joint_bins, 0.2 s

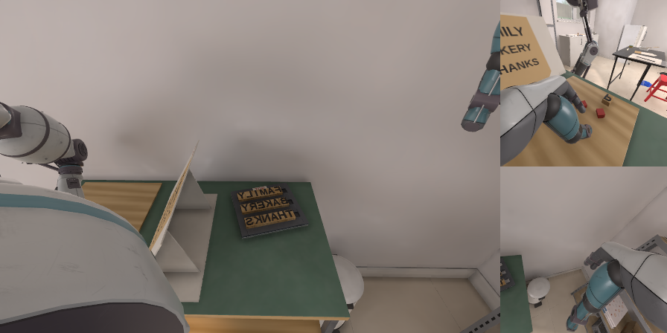R joints 118 20 -64 111 70 -113 81, 598 77 1373, 0 0 -100, 100 0 0, 119, tips 21 -14 152, 30 130 154, 6 130 155. L joints 62 102 -107 65 -38 93 51, 11 834 887, -55 -13 -82, -20 98 -2, 17, tips 21 -32 153, 23 -85 155, 8 -54 93. Torso joints 508. Base. Camera 155 66 1493, 53 60 -60, 75 -66 0

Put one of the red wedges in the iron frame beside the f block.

128 127 128 127 128 128 128 255 128 128 128 128 128 128 128 128 128 134 159 117 165 141 89 78 36 128 128 128 128 128 128 128 128 128 128 128 128 128
